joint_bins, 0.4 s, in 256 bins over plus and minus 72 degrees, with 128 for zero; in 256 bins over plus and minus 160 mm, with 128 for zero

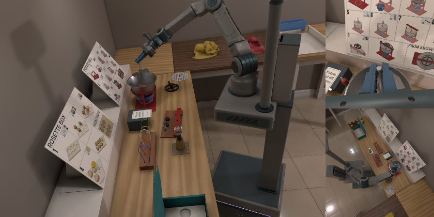R joints 46 42 53 99 44 23 83, 701 53 297, 58 62 -53, 74 -68 1, 9. Torso joints 595. Base. Camera -164 1330 995, 41 -71 -58, -90 -42 -13

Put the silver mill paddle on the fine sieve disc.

128 138 132 132 129 118 118 0 128 128 128 128
